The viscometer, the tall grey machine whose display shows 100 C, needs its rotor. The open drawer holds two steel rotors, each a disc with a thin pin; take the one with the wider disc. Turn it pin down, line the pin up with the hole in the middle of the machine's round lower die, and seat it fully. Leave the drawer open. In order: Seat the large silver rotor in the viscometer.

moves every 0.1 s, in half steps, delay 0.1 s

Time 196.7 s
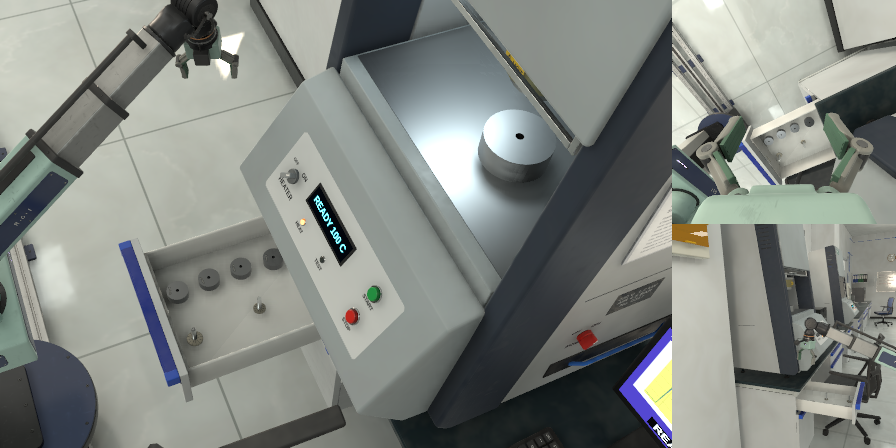C554 R455825581506599515600494498096e435779557

hold
B500504496
B500516487
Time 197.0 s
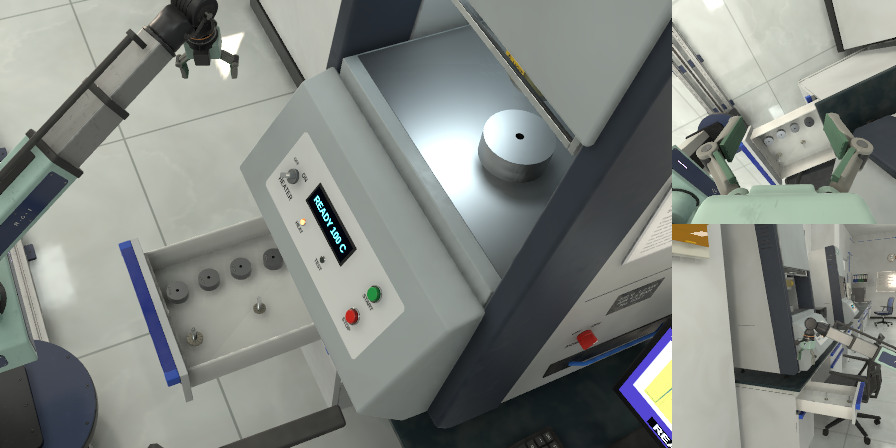C554 R455824581506599515600494498096e435779557

B500531475
B499544464
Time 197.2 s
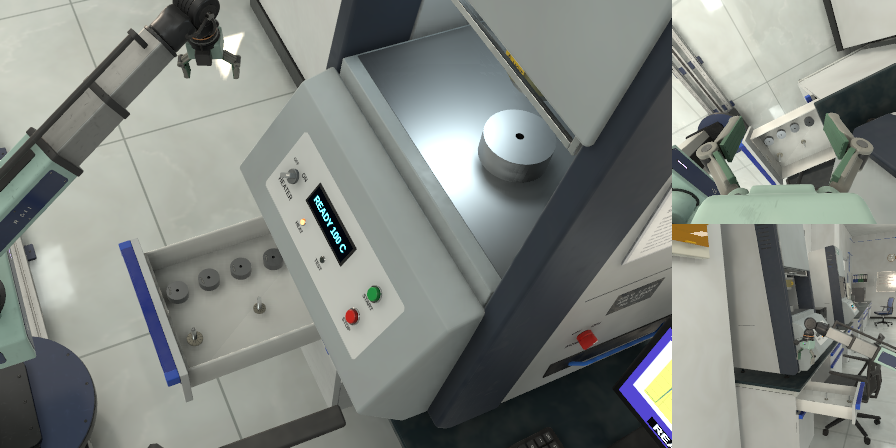C554 R457824582507599515600494495096e436779558

B498553456
B496557452
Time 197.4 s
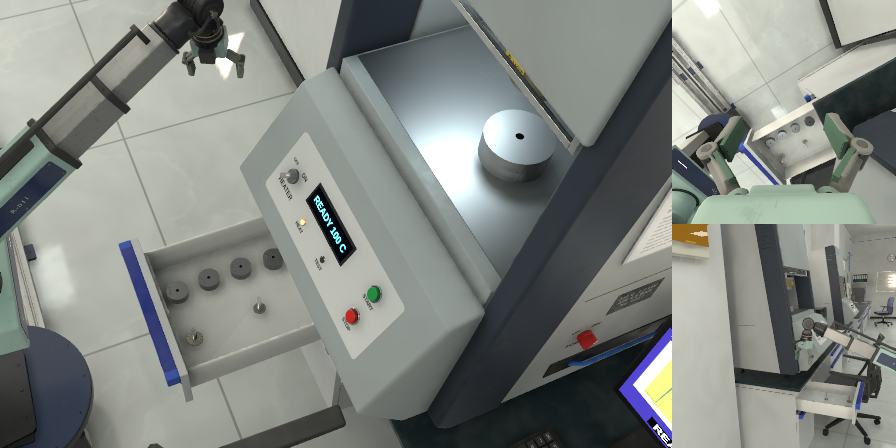C554 R460824583508599515599494488096e438779561

B494557452
B493551457
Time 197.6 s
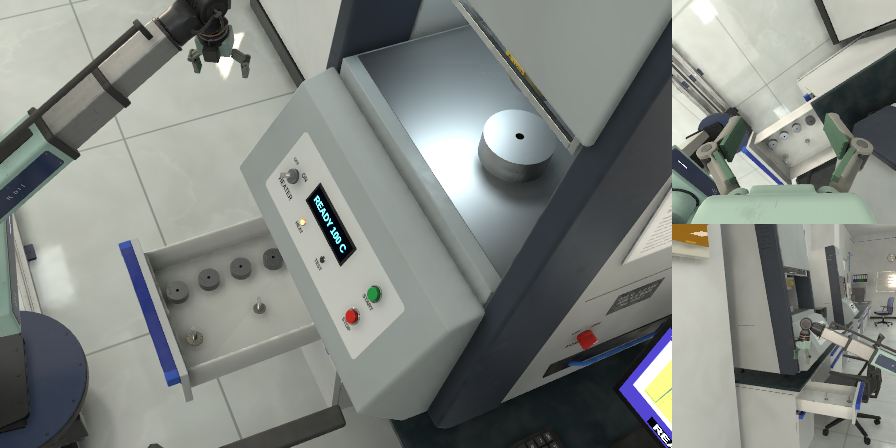C554 R463824584509599514598494481096e439779563

B493542464
B494529475
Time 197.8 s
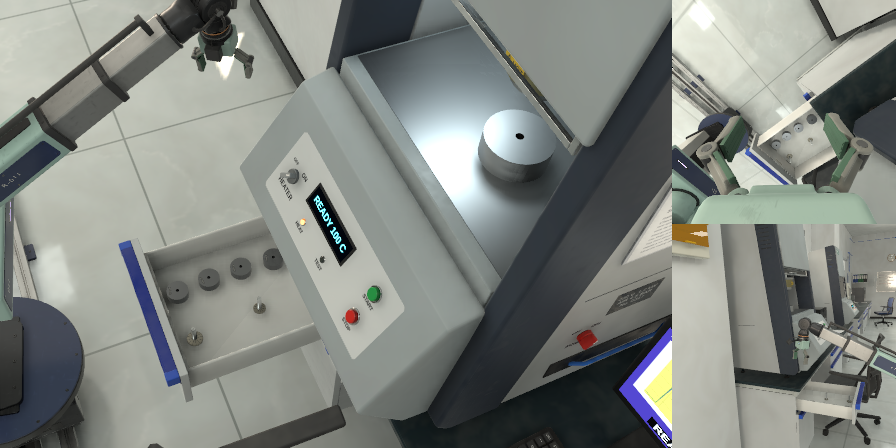C554 R464824584510599514597494475096e439779565

B496514488
hold
